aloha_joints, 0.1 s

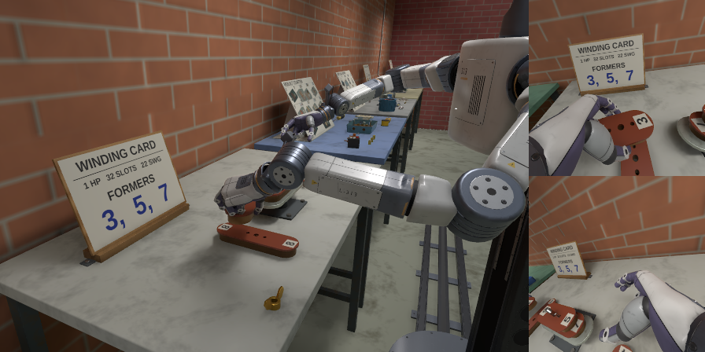R joints 59 80 -78 112 -123 13 -90, 565 -283 172, 28 77 -57, 94 -34 0, 83, tips 15 -2 124, 23 95 126, 6 96 125, -10 40 66, -21 40 59. L joints 49 35 -41 73 70 -48 16, 709 191 107, 5 -51 -86, -98 12 -13, 53, tips 15 -12 124, 24 -83 125, 6 -78 124, -10 -42 56, -22 -42 51. Torso joints 773. Base. Camera 616 943 449, 5 -94 -33, -100 -5 0
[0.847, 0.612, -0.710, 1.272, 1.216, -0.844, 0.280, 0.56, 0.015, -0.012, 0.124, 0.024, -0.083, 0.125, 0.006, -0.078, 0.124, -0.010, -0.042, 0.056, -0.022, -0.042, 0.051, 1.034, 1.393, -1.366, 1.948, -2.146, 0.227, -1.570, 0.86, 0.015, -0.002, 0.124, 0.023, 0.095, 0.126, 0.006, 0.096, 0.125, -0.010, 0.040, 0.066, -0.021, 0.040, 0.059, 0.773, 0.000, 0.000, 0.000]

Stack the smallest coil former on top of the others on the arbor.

[0.872, 0.598, -0.759, 1.391, 1.161, -0.877, 0.393, 0.41, 0.018, -0.033, 0.121, 0.022, -0.066, 0.123, 0.006, -0.070, 0.123, -0.011, -0.042, 0.056, -0.021, -0.042, 0.051, 1.033, 1.393, -1.366, 1.948, -2.148, 0.226, -1.568, 0.86, 0.015, -0.002, 0.124, 0.023, 0.096, 0.126, 0.006, 0.096, 0.125, -0.010, 0.040, 0.066, -0.021, 0.040, 0.059, 0.773, 0.000, 0.000, 0.000]
